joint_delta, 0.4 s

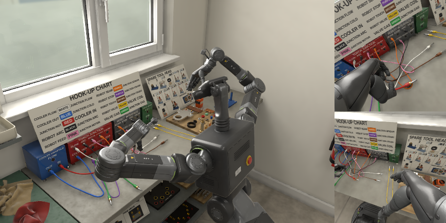R joints 143 72 -88 101 -58 95 -121, 396 -281 331, -27 55 -79, 94 -3 -34, 96, tips 15 -12 123, 21 106 124, 4 106 125, -13 107 122, -28 104 102. L joints 133 58 -113 132 -108 59 -100, 450 150 112, -2 -22 -97, -100 8 0, 8, tips 17 -30 106, 18 -64 108, 6 -43 74, -10 -40 66, -21 -39 60. Torso joints 170. Base. Camera -433 986 974, 56 -68 -47, -77 -64 2

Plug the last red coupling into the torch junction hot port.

Rt500500500 L412473477517364485593501t500500500i500500500m500500500r500500500l500500500 B500500500
